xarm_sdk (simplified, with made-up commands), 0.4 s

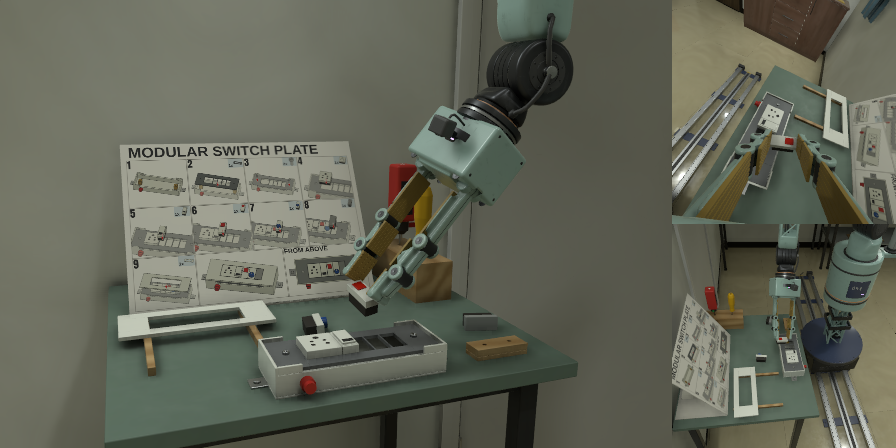R 503 -498 115, 61 -7 -79, 18 -96 22, 49. Camera 812 219 344, -33 -92 -20, -94 33 1
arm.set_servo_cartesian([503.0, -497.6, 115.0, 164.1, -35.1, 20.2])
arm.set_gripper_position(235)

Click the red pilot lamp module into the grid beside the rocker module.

arm.set_servo_cartesian([509.5, -463.3, 104.8, 170.2, -50.6, 9.8])
arm.set_gripper_position(183)
